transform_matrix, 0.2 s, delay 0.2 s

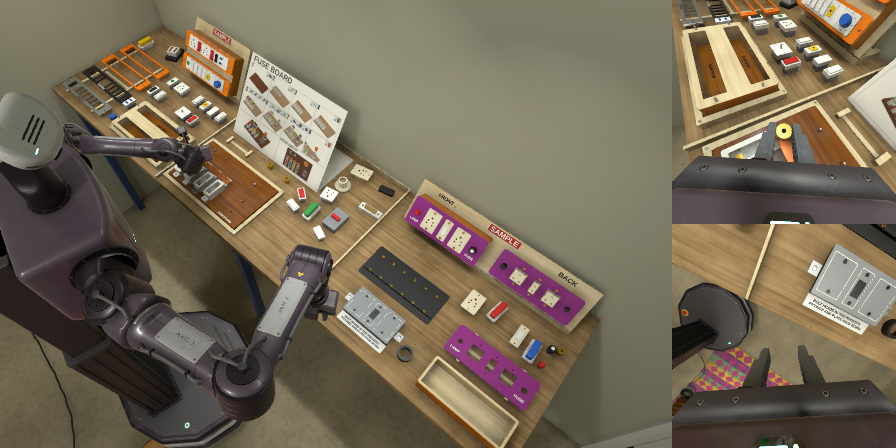R 423 -338 133, 0 1 -100, 71 -71 0, 37. L 410 403 66, 22 73 -64, 96 -28 0, 20. Base. Camera 215 -730 1270, 30 44 -85, 83 -56 0
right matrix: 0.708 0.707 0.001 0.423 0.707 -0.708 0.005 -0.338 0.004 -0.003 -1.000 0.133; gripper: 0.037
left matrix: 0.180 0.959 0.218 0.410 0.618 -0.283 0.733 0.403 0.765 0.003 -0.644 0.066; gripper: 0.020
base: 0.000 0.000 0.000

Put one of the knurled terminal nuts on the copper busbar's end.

right matrix: 0.708 0.707 0.001 0.423 0.707 -0.708 0.004 -0.338 0.004 -0.002 -1.000 0.133
left matrix: 0.181 0.959 0.216 0.410 0.617 -0.282 0.734 0.403 0.766 0.000 -0.643 0.064; gripper: 0.031
